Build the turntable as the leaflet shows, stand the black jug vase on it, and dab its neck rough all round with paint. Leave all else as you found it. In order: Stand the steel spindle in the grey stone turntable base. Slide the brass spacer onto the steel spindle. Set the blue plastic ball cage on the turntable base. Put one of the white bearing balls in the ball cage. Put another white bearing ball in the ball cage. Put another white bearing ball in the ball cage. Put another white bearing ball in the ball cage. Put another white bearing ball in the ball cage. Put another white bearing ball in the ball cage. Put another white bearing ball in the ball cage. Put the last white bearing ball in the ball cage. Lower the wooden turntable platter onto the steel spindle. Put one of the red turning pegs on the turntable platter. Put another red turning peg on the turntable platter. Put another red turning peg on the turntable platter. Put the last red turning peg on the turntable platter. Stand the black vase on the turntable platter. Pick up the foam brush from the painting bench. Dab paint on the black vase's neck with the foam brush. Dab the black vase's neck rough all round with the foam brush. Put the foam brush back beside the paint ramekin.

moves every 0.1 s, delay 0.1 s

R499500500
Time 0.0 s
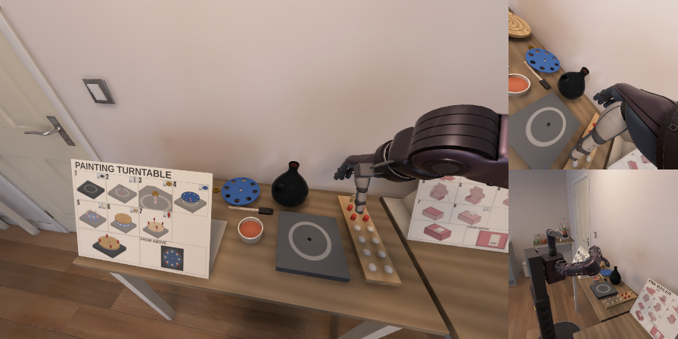C538 R550570316500600500496500600081t513490603i518589604m503590605r489590602l476588586e608530255

hold
Ri501500500r500491501l500498501
Rm501500500r500464495l502480506
Ri502500500m502500500r502447473l505455497
Rr502457456l506449473
Rl503469461
Rl502490471
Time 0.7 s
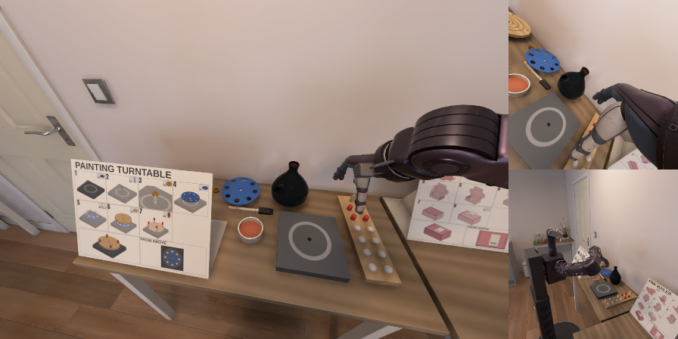C538 R550570316500600500496500600081t513490603i520589604m505590605r491534568l482535573e608530255

Rl500500487
Rt500501500i500499500m500499500r500501496l501500495
R502503503t500512501i500485501m500488500
R507508508t500512501e504513502
R513513515t500514501i500488500m500488500r500500499e505518503
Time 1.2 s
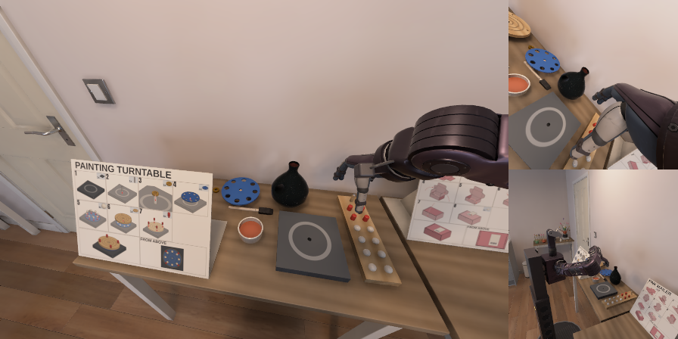C538 R551571317500600500496500600072t513496604i520580606m505583605r491534556l482533550e608532255

R517517520t500513500i500489500m500488500
R520521524t500513500i500488500m500488500
R522523526t500513500i500488500m500488500e504518504
R524525527t500506500i500495500m500490500e504521505
R525526528t500503500i500496500m500495500e503518505
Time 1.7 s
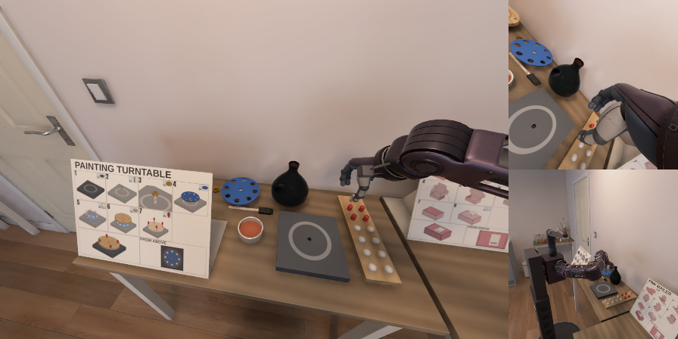C538 R561581328500600499496501600035t513516605i520562605m505564605r491533556l482533550e610541258

R525526528t500503500m500496500e502516505
R525525529t500506499i500496499m500497499r500500499l500500499e499513509
R525525529t501519495i499490498m500490497r500500498l500500498
R525525529t500501500i500501500m501500500r500501500l500501500
R525525529t500495501i500503501m500503501l500500501
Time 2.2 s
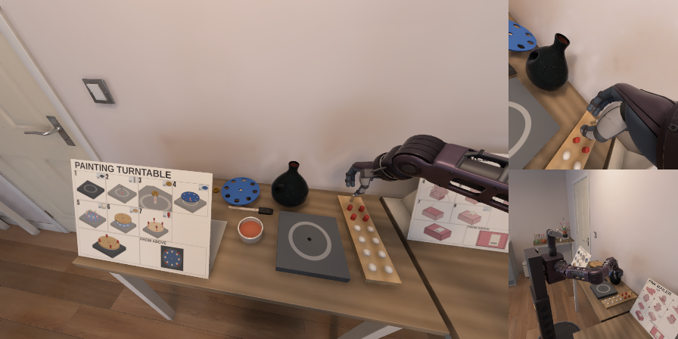C538 R574595343500600499496501600014t513528603i519554604m505555604r491533555l482533549e609546263

R525525528r500500501
R525525528
R524524528
R521523525
R517522521
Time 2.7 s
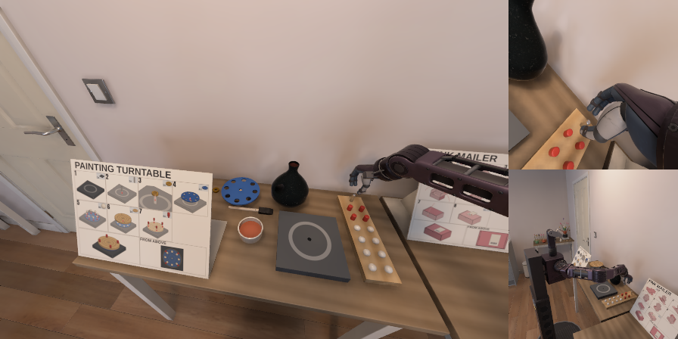C538 R587608358500600499496501600027t513519604i520559606m505559605r492534556l482533550e605549272

R513521517
R510519512
R506515507
R502511503
R500506501
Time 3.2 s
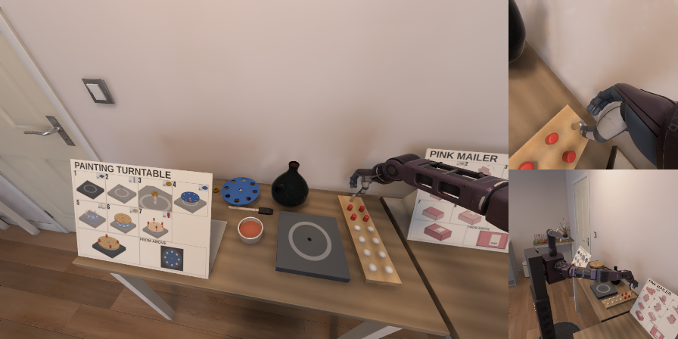C538 R593618364500600499496501600027t513519604i520559606m505559605r492534556l482533550e601554278

hold
hold
hold
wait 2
R498498498
Re500497500
